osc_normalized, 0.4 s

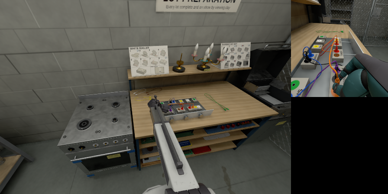R 741 -213 81, 51 -22 -83, -39 -92 0, 0, tips 16 41 122, 16 61 122, 7 32 71, -8 29 65, -17 31 57. Base. Camera 38 151 825, 77 -18 -61, -23 -97 0

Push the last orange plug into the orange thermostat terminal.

[0.004, -0.001, -0.067, 0.000, 0.000, 0.000, 1.00, -0.004, 0.002, -0.007, 0.000, 0.000, 0.000, 0.000, 0.000, -0.008, 0.000, 0.000, -0.007, 0.000, 0.000, 0.000, 0.000, 0.000, 0.000]
